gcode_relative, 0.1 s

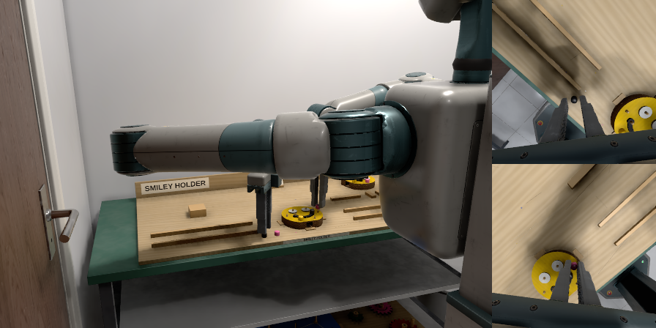R 491 51 886, 0 0 -100, -83 -56 0, 13. L 439 247 864, 0 0 -100, 75 -67 0, 26. Base. Camera -504 631 1334, 91 -32 -28, -34 -94 -1

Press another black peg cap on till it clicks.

T1 G91 G1 X-0.7 Y0.1 Z0.0 A0.0 B0.0 C0.0 S0.0
T2 G91 G1 X0.5 Y-0.2 Z-2.0
